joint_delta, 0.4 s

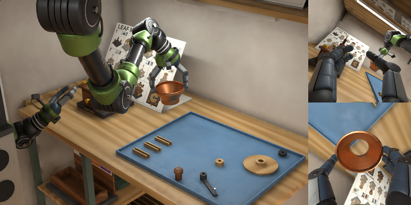R joints -26 27 87 -37 -91 -122, 622 -32 158, 5 -1 -100, -77 64 -4, 104, tips 0 -61 145, 12 59 147, -12 59 147. L joints -3 -40 97 152 -75 -54, 334 182 178, 92 12 37, -6 -89 45, 30, tips 0 24 145, 12 -23 146, -12 -23 146. Torso joints 713. Base. Camera -564 -1135 880, 64 64 -44, 70 -72 -3

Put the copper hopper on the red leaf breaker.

R363537569465407466485t500512501i500490501m500489501 L501500500499500501499t500500500i500500500m500500500 B500500500
